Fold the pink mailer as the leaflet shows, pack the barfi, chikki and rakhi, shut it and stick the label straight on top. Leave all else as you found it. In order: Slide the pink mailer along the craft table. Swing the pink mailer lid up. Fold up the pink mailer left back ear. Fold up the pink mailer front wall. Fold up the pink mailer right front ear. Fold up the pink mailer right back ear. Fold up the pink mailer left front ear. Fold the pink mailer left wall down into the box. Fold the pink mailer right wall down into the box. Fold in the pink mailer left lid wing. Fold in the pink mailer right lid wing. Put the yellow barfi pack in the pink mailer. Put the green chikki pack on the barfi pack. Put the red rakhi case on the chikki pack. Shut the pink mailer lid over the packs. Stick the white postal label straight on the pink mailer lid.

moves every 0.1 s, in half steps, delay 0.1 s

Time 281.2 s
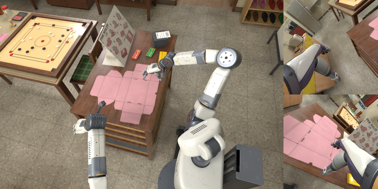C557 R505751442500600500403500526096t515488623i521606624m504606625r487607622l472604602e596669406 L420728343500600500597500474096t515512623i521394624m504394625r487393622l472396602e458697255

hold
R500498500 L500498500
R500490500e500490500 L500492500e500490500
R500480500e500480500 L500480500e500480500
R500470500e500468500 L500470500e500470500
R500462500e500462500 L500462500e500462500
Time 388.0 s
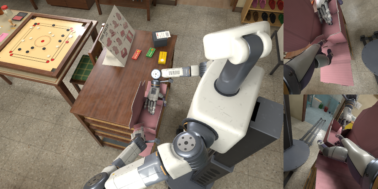C557 R512784409511597476464482409062t579557592i526643597m504624624r487615619l461623585e589725437 L488780345503599486519486403000t533422595i527356596m505460564r490463559l478462554e458682270

L483504543500482500500i500499498
Li499501502
Li497503504
Li496505506
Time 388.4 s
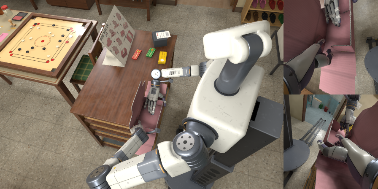C557 R512784409511597476464482409062t579557592i526643597m504624624r487615619l461623585e589725437 L486781352504599486529486405000t533422595i528355595m505460564r490463559l478462554e458684274

Li495505506
Li496504503
Li498500499
Li502496495
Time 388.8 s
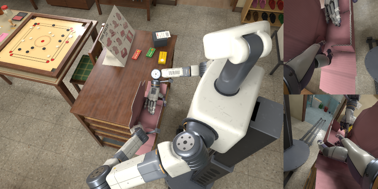C557 R512784409511597476464482409062t579557592i526643597m504624624r487615619l461623585e589725437 L486781352504599486529486405000t533422595i524361602m505460564r490463559l478462554e458684274

Li505493491
Li507491488
Li506492489
L498502499i503498497
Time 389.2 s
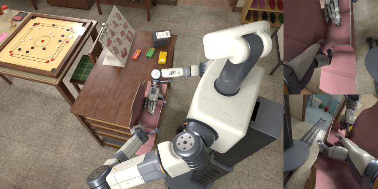C557 R512784409511597476464482409062t579557592i526643597m504624624r487615619l461623585e589725437 L486781352504599486529486405000t533422595i529355594m505460564r490463559l478462554e458684274

L506500479500510500500i498503506
L513498456500520500500i493503506
L503498446503530500500i489503505
L488500449506534499500i489507508
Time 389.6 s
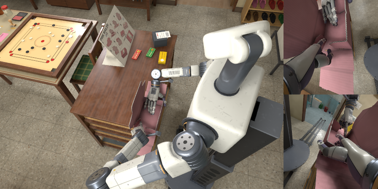C557 R512784409511597476464482409062t579557592i526643597m504624624r487615619l461623585e589725437 L487781346503599486520486403000t533422595i528354594m505460564r490463559l478462554e459681268

L468504453508538499500i498502502
L458506453510538500500i504498497
L453508446514534499500i506496495
L455510438521526496500i504496495
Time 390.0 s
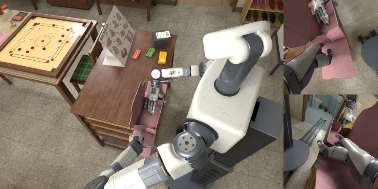C557 R512784409511597476464482409062t579557592i526643597m504623624r487615619l461623585e589725437 L483781338500600491498491400000t533422595i523360601m505460564r490463559l478462554e458674262

L463512426529516496500i502496495
L473514419536510494500
L486514422539504493500i501496494
L495510437539500493500
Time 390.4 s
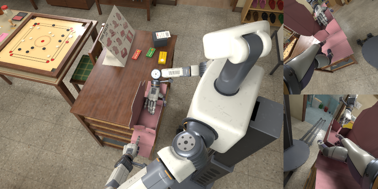C557 R512784409511597476464482409062t579557592i526643597m504624624r487615619l461623585e590725437 L476783324502599510485510402000t533422595i526357598m505460564r490463559l478462554e467673246

L502508450539498493500
L504508460539498493500
L509508464539498493500
L511508465539498493500
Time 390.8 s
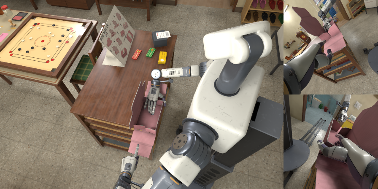C557 R512784409511597476464482409062t579557592i526643597m504623624r487615619l461623585e589725437 L476784313506592539486540409000t533422595i527356597m505460564r490463559l478462554e480681235

L511510465539496493500
L509510466538496495500
L506506479524498496500
L502502494510500498500
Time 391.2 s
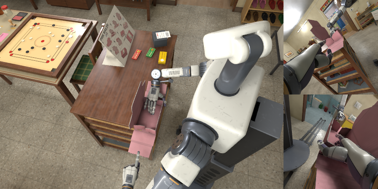C557 R512784409511597476464482409062t579557592i526643597m504624624r487615619l461623585e589725437 L478785307508580560489560421000t533422595i527356597m505460564r490463559l478462554e483687236

L497500503
hold
hold
Lt500502502i500499498
Lt499515515i498507508m500501512r500501502l501501501
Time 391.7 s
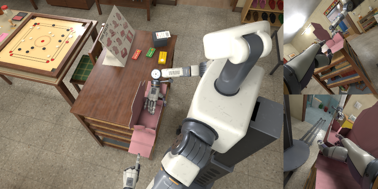C557 R512784409511597476464482409062t579557592i526643597m504624624r487615619l461623585e589725437 L479785306509577563490564424000t533422595i527357597m505460564r490463559l478462554e483689236

Lt494544530i496521519m500490540r499501527l502506512
Lt489570529i495532523m499459557r498474558l500494541
Lt486572515i497525516m499436547r496438559l495460553
Lt488545502m499444522r498435536l491430535
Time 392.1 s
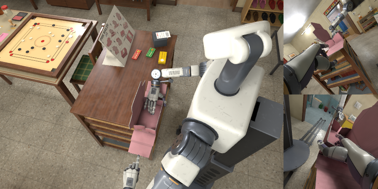C557 R512784409511597476464482409062t579557592i526643597m504624624r487615619l461623585e589725437 L479785306509577563490564424064t523485628i522386620m505427622r488443615l477459595e483689236

Lt492526496i499508504l496443510
Lt496512497i499506503m500488499r501485499l497471495
Lr500490498l501491496
Li500502501
